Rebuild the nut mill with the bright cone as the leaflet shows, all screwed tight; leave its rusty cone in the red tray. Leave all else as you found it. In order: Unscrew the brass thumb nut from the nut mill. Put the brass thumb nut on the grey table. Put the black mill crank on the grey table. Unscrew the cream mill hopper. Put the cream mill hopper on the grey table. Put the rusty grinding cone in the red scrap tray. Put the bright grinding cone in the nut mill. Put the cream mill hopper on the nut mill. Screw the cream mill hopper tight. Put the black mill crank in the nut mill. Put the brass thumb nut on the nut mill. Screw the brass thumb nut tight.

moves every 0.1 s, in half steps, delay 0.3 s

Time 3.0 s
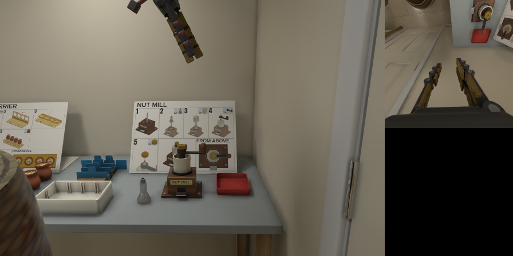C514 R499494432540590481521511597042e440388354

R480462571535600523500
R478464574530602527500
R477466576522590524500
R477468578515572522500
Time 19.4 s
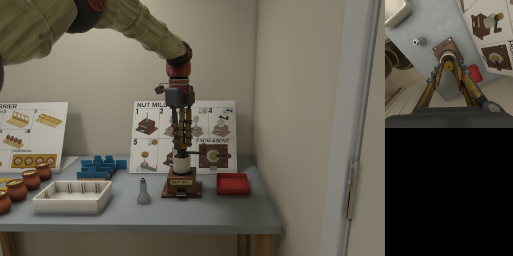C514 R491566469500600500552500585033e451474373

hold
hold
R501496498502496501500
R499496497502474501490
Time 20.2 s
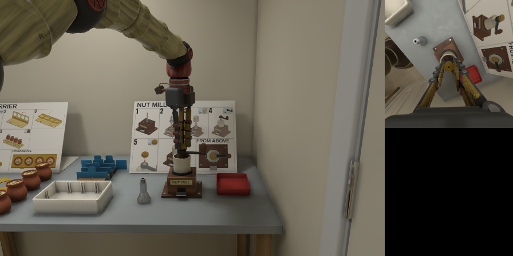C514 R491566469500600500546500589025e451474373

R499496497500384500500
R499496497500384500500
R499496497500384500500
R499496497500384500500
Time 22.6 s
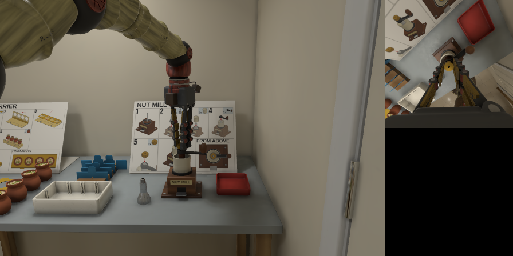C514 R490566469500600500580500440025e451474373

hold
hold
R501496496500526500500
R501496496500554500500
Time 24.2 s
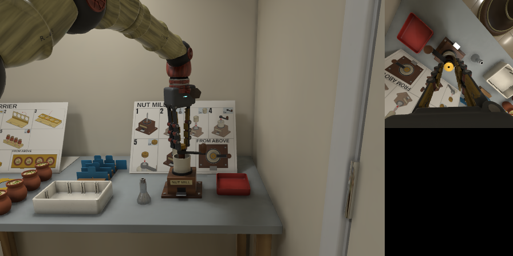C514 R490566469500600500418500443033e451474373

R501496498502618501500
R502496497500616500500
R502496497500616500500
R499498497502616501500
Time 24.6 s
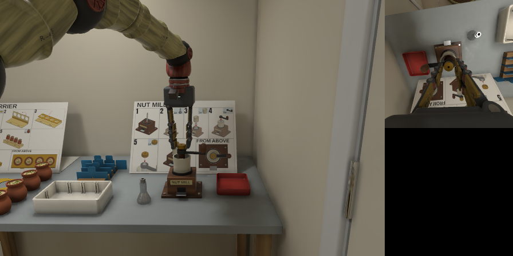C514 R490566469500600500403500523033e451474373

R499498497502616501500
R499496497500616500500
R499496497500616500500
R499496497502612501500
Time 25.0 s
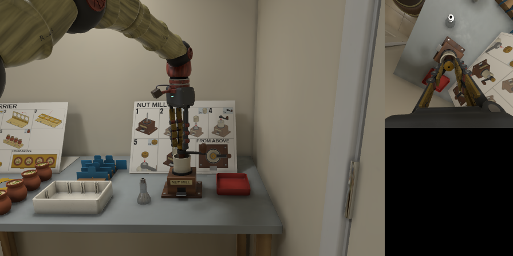C514 R490566469500600500451500587033e451474373

R501496496502596501500
R502496497500572500500
R501496498500540500500
hold
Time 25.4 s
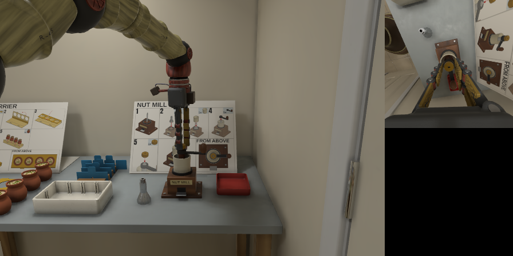C514 R490566469500600500529500596033e451474373

R499496497
R499498497500500500485
hold
R499496497
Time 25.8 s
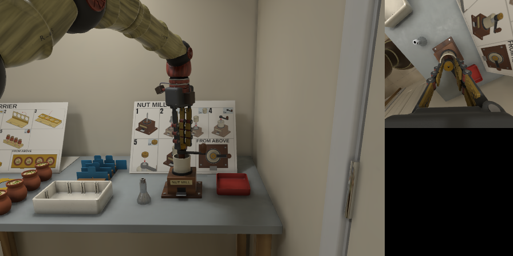C514 R491566469500600500552500585033e451474373

hold
hold
hold
hold
hold
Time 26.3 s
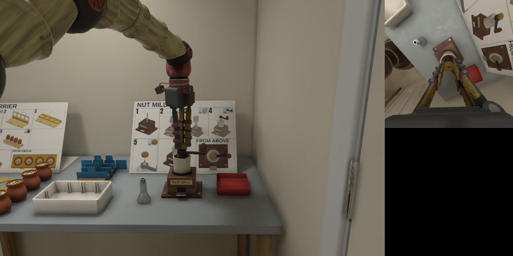C514 R490566469500600500552500585026e451474373

R501496498500496500490
R501496498500474500500
R501496496500448500500
R499496497500418500500
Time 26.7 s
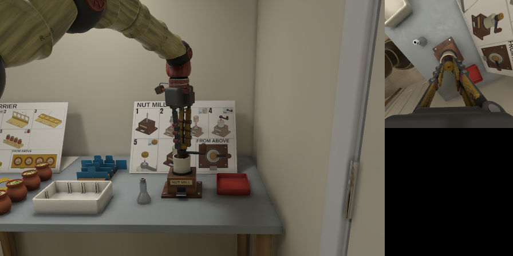C514 R490566469500600500552500585025e451474373

R499496497500398500500
R501496498500386500500
R501496498500384500500
R499496497500384500500
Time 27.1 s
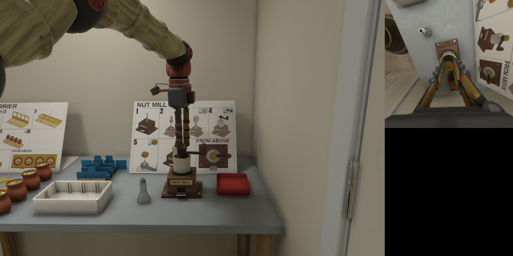C514 R490566469500600500511500599025e451474373

R499496497500384500500
R499496497500384500500
R499496497500382500500
R499496497500382500500
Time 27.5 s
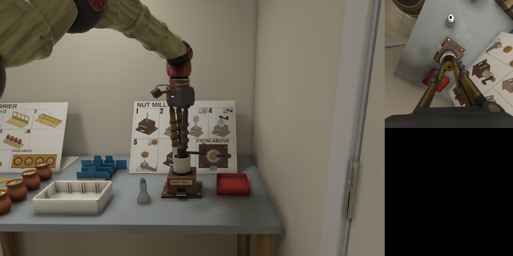C514 R491566469500600500435500576025e451474373

R499496497500384500500
R499496497500384500500
R499496497501384498500
R499496497501384498500
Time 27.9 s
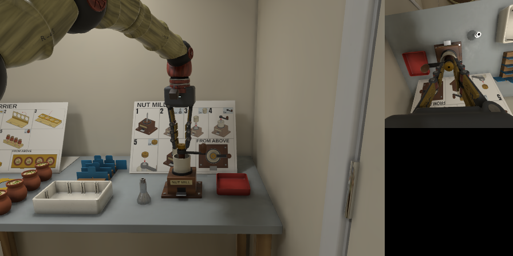C514 R491566469499600500400499502025e451474373

R499496497499384497500
R499496497499384497500
R499496497500382500500
R501496496500382500500
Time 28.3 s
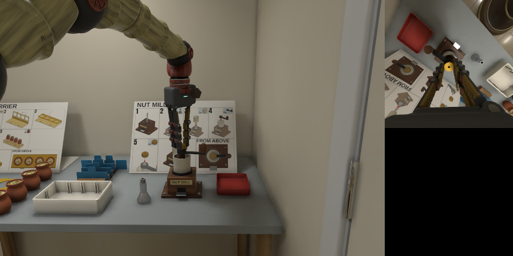C514 R491566469499600500430500428025e451474373

R501496496500384500500
R501496496500384500500
R501496496500388500500
R501496496500404500500
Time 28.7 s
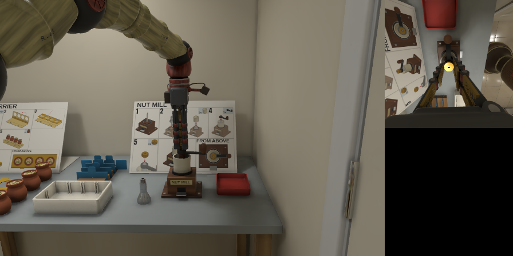C514 R491566469500600500507500400025e451474373

R501496496500428500510
R501496496500460500508
R501496496500484500500
hold
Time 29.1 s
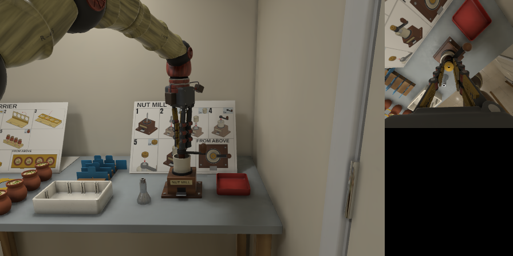C514 R491566469500600500572500430025e451474373

hold
hold
hold
hold
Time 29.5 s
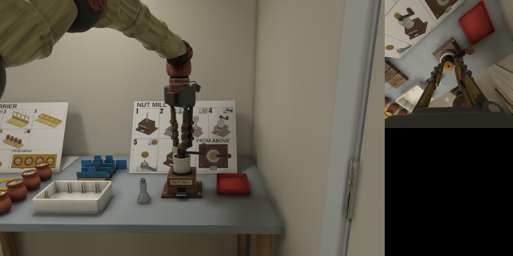C514 R491566469500600500580500440033e451474373

R499496497501526498500
R499496497501554498500
R499496497500584500500
R501498498500604500500
R501498498500614500500
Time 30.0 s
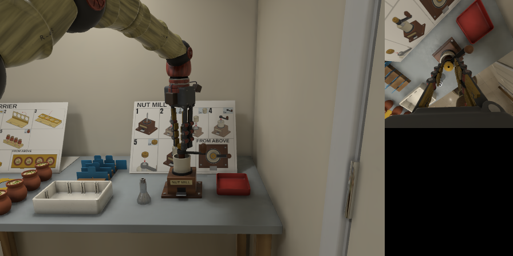C514 R490566469501600500567500426033e451474373

R501498498502616501500
R499496497502616501500
R499496497500616500500
R499496497500616500500
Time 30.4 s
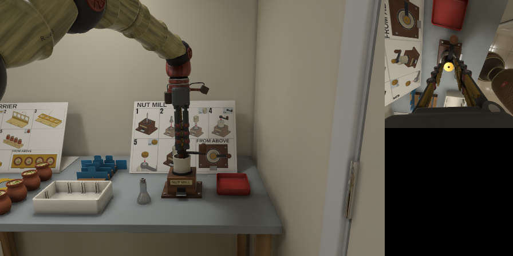C514 R490566469500600499507499400033e451474374

R501498498500616500500
R501496498502618501500
R499496497502618501500
R501496496502616501500
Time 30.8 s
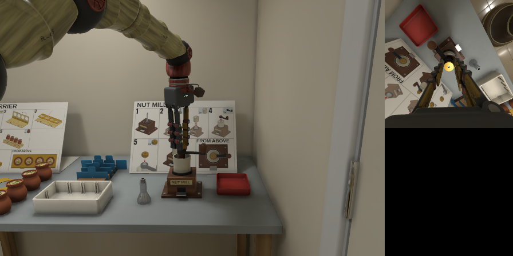C514 R490566469500600499424500435033e451474374

R501496496500616500500
R501496498500616500500
R498498499500616500500
R499498497502616501500
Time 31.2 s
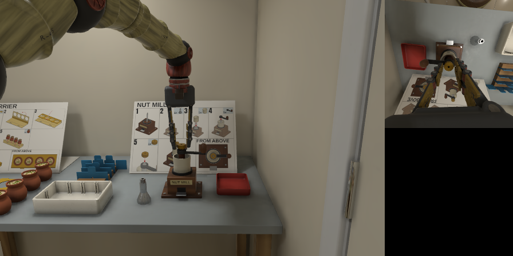C514 R491566469500600500401500513033e451474373

R501496496502616501500
R501494496502616501500
R499496497501616503500
R501498498500616500500
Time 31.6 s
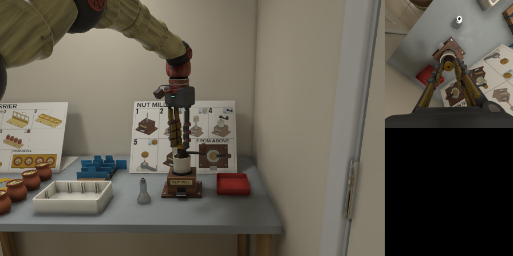C514 R491566469500600500442500582033e451474373

R501498498500614500500
R499498497500596500500
R499496497502572501500
R501496496502540501500
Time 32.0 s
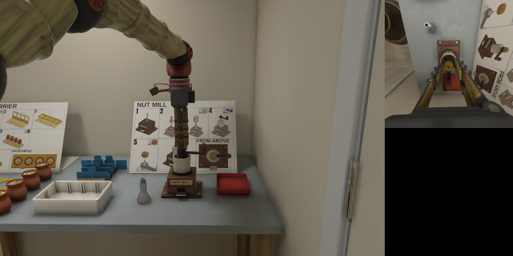C514 R491566469500600500511500599033e451474373

hold
R499496497500502500500
R499498497500500500485
hold
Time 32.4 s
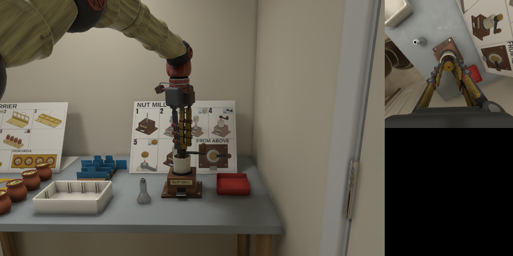C514 R491566469500600500552500585033e451474373

hold
R501496498
hold
hold
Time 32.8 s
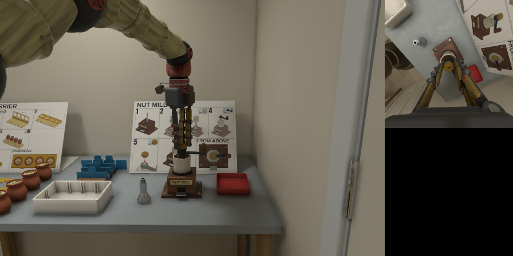C514 R490566469500600500553500585033e451474373

hold
hold
R501496498500496500490
R501496498500474500500
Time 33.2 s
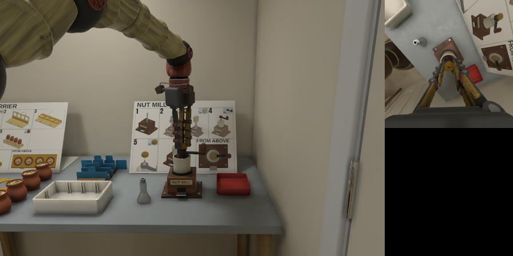C514 R490566469500600500553500585025e451474373

R501496498500448500500
R501496498500418500500
R501496498500396500500
R501496498501384498500
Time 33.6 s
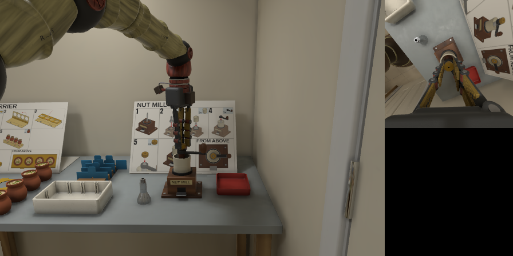C514 R490566469500600500542500591025e451474373

R501496498501382498500
R501496498500382500500
R501496498500382500500
R501496498501384498500
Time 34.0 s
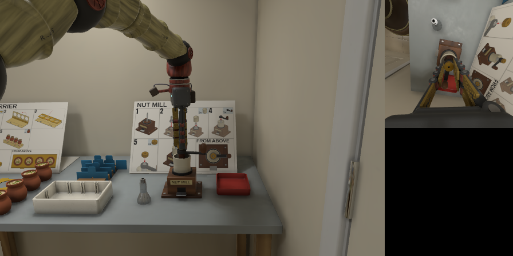C514 R491566469500600500471500596025e451474373

R498496499501384498500
R498496499500384500500
R498496499500384500500
R499496497501384498500
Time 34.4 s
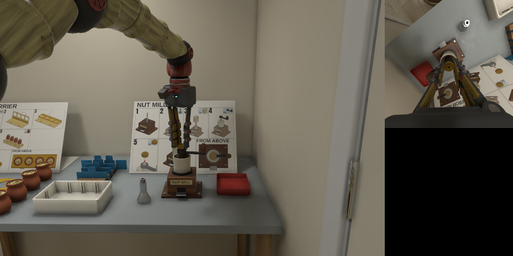C514 R491566469500600500406500533025e451474373

R499496497501382498500
R499496497501382498500
R499496497499384497500
R499496497499384497500
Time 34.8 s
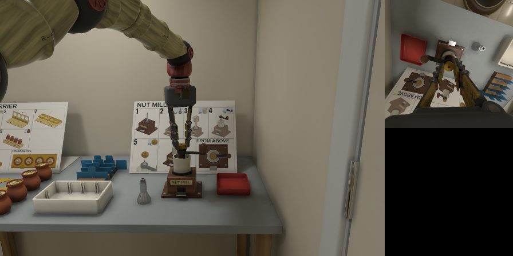C514 R491566469499600500407499462025e451474373

R499496497501384498500
R499496497500384500500
R499496497500384500500
R499494497500384500500
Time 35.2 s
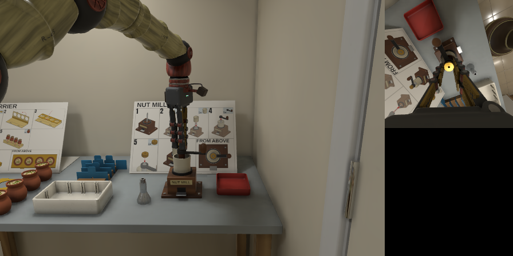C514 R491566469500600499475500403025e451474374

R499492497500386500500
R499492497500404500500
R501492498500428500500
R501494498500460500500
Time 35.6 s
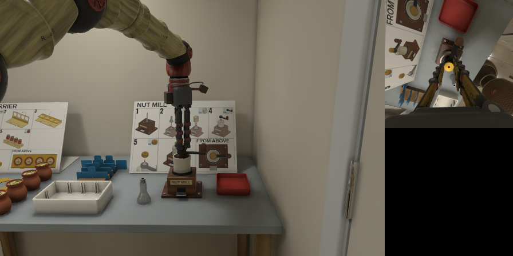C514 R490566469500600499546499411025e451474374

R501496498500484500500
R501496496
hold
R499492497
